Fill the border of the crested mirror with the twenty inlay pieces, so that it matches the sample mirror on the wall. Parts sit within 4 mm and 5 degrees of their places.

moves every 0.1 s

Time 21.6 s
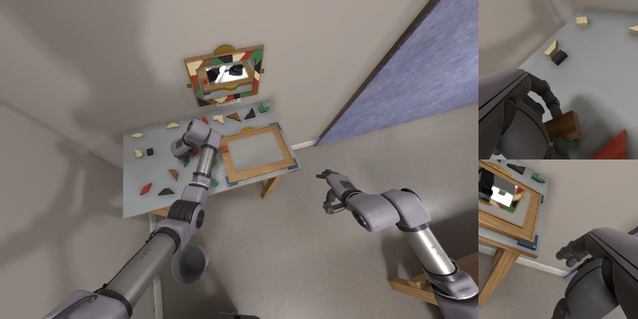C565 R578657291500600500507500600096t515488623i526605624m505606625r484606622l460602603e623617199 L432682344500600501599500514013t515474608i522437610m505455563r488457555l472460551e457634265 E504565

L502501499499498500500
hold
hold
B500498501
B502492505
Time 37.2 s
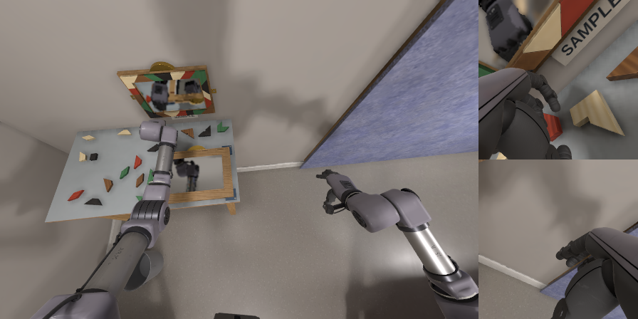C565 R578657291500600500507500600096t515488623i526605624m505606625r484606622l460602603e623617199 L400681369476597500519504402026t515481608i524423612m505456574r489460566l473463559e430635266 E504565

Lt500499500i500498500
L501502501t500496499i500504497m500500499l500500499
L502508507t500500501i500501499m500500501r500500501l500499500
L504514514t500499500m500500501
L505513518t500503501i500501500l500500501
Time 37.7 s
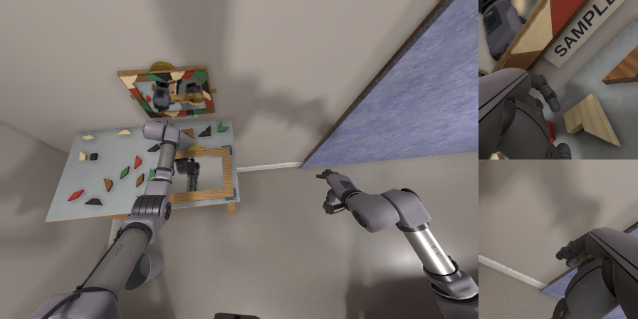C565 R578657291500600500507500600096t515488623i526605624m505606625r484606622l460602603e623617199 L402685373476597499519504402025t515480608i524424610m505456574r489460566l473462559e431632270 E504565

L504510516i500501500
L502506509
L501503503
hold
hold
hold
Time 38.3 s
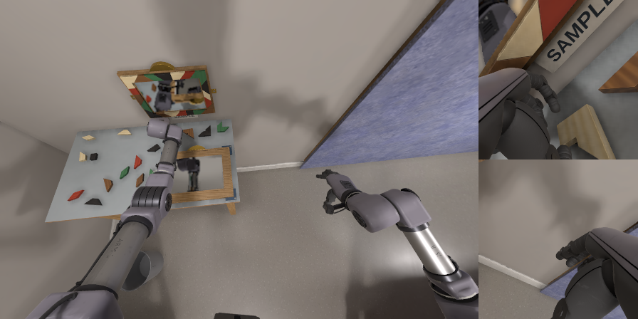C565 R578657291500600500507500600096t515488623i526605624m505606625r484606622l460602603e623617199 L402688377476597500519504402026t515482609i523426610m505456574r489460566l473462560e433627275 E504565

hold
L500504501t500495500i500504500
L500507501t500494500i499505500
L500507501i500505500
L500506500i499505500
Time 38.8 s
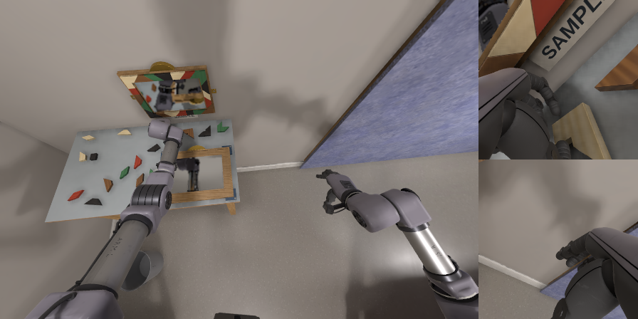C565 R578657291500600500507500600096t515488623i526605624m505606625r484606622l460602603e623617199 L402690377476597500519504402018t515477609i523431610m505456574r489460566l473462560e433626276 E504565

L500504500i500505500
L500503500t500499500i500505500
Lt500498500i500505500
L500501500t500497500i500505500
Lt500499499i500502499m500500499r500500499l500500499
Lt501494497i500506496m500500497r500500497l500500498
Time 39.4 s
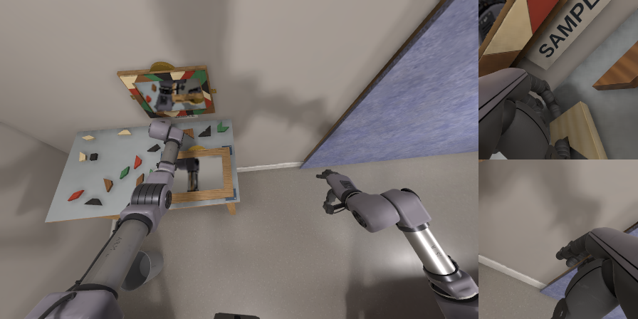C565 R578657291500600500507500600096t515488623i526605624m505606625r484606622l460602603e623617199 L402691377476597500519505402014t515476609i522437610m505456574r489459566l473462559e433625277 E504565

Lt501489495i499509494l500500497
Li499510495m500500497r500500497
L500499500t501488496i499512495m500500497r500500497l500500498
L500493499m500500497l500500498
L501486496500498500500m500500497r500500497l500500498
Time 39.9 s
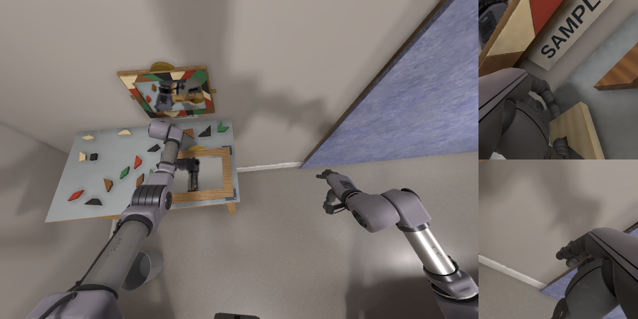C565 R578657291500600500507500600096t515488623i526605624m505606625r484606622l460602603e623617199 L402689377476597500519505402012t514474608i522437610m505456569r489459561l473462556e433626276 E504565

L501480488500492500500t502489496m500500497l500500498
L503476477500483500500m500500497r500499497l500500498
L504480462500471500500
L505487451500461500500m500500497r500499497l500499498
L505493448500456500500
